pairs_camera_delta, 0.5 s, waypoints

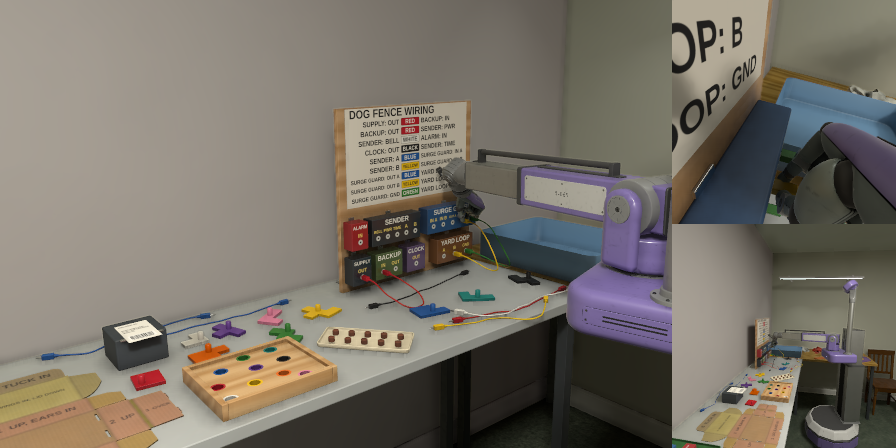R 419 -17 2038, -19 81 56, 89 -10 45, 0, tips 9 46 119, 15 67 123, 7 33 70, -8 29 65, -17 31 57. Base. Camera 626, -3 -97 -22

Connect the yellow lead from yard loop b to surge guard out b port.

position x=-9 y=+0 z=+6 rotation rx=+0.1 ry=-0.6 rz=+0.1 thumb thumb_x=+9 thumb_y=+25 thumb_z=-15 index index_x=+7 index_y=-36 index_z=-13 middle middle_x=+0 middle_y=+0 middle_z=+0 ring ring_x=+0 ring_y=+0 ring_z=-1 little little_x=+1 little_y=+0 little_z=+1 | base forward=+0 left=+0 turn_left=+0.0
